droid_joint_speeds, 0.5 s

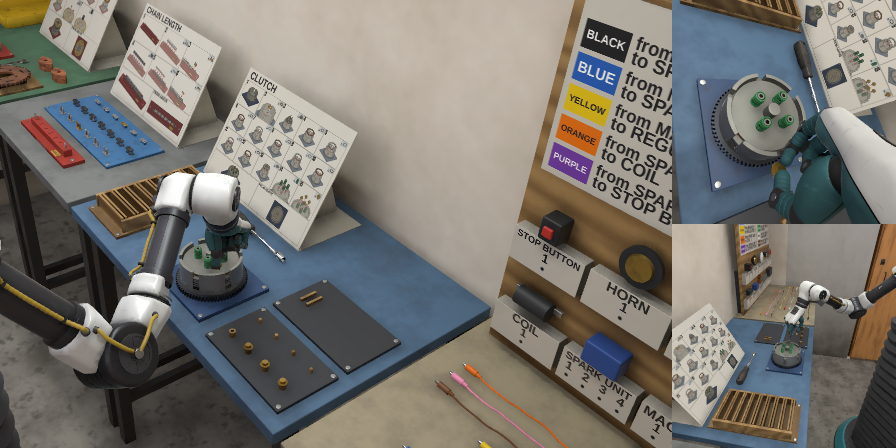R joints 16 33 104 38 -90 -4, 475 -370 976, -14 -4 -99, 96 23 -15, 0, tips 18 35 106, 19 55 108, 6 45 62, -10 42 56, -22 42 51. Torso joints 432. Base. Camera -544 -845 1852, 80 20 -57, 28 -96 7

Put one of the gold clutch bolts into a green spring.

[0.55, -0.34, -0.61, 0.25, -0.45, -1.51, 0.99, 0.000, 0.000, 0.000, 0.000, 0.000, 0.000, 0.000, 0.000, 0.000, 0.000, 0.000, 0.000, 0.000, 0.000, 0.000, 0.000, 0.000, 0.000, 0.000]
